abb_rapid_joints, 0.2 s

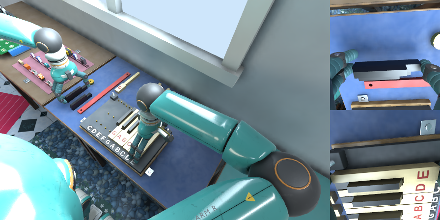R joints 118 62 -86 125 96 -78 -90, 399 -106 46, -2 0 -100, -100 4 2, 126, tips 0 -85 139, 12 83 141, -12 84 141. L joints 97 93 -71 134 -86 80 58, 382 274 41, -1 1 -100, 99 -11 -1, 92, tips 0 59 145, 12 -47 147, -12 -53 146. Torso joints 377. Base. Camera 188 -275 619, 50 29 -82, 59 -81 7
T_ROB_R: MoveAbsJ [118.2,62.3,-85.7,125.1,96.2,-78.5,-90.3], vmax, fine, tool0;
T_ROB_R: g_MoveTo 126.1;
T_ROB_R: Set_thumb [0.0,-84.7,139.5];
T_ROB_R: Set_index [11.5,83.5,141.4];
T_ROB_R: Set_middle [-11.5,84.1,140.9];
T_ROB_L: MoveAbsJ [97.2,93.4,-70.8,133.9,-85.9,80.4,58.1], vmax, fine, tool0;
T_ROB_L: g_MoveTo 92.4;
T_ROB_L: Set_thumb [0.0,59.4,145.4];
T_ROB_L: Set_index [11.5,-47.2,146.9];
T_ROB_L: Set_middle [-11.5,-53.1,146.5];
Set_torso [377.3];
Set_base [0.0,0.0,0.0];

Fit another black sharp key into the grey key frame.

T_ROB_R: MoveAbsJ [119.2,62.5,-85.6,124.5,97.4,-78.7,-91.0], vmax, fine, tool0;
T_ROB_R: Set_thumb [0.0,-87.3,137.3];
T_ROB_R: Set_index [11.5,88.0,137.9];
T_ROB_R: Set_middle [-11.5,87.0,138.7];
T_ROB_L: MoveAbsJ [102.1,85.6,-68.4,132.3,-82.6,86.0,64.9], vmax, fine, tool0;
T_ROB_L: g_MoveTo 77.0;
T_ROB_L: Set_thumb [0.0,51.9,146.4];
T_ROB_L: Set_index [11.5,-45.7,146.9];
T_ROB_L: Set_middle [-11.5,-45.7,147.0];
